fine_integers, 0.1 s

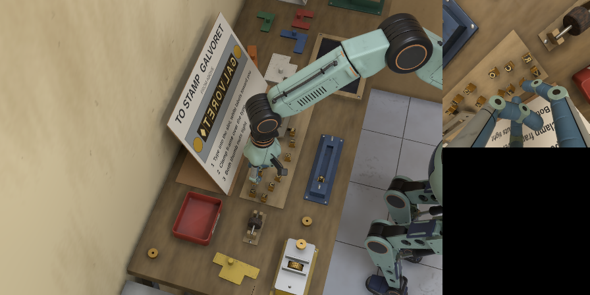R 442 363 68, -1 -1 -100, 86 51 -2, 29, tips 0 28 103, 17 9 146, -16 10 147. Base. Camera 90 1174 1422, 29 -50 -81, -88 -48 -2
44163,36289,6818,-15535,-27239,312,2857,0,2821,10260,1702,938,14633,-1647,989,14674,0,0,0

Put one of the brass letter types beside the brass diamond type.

45810,37184,5517,-16961,-26422,130,2854,0,2825,10208,1715,974,14636,-1636,989,14678,-1,-1,0
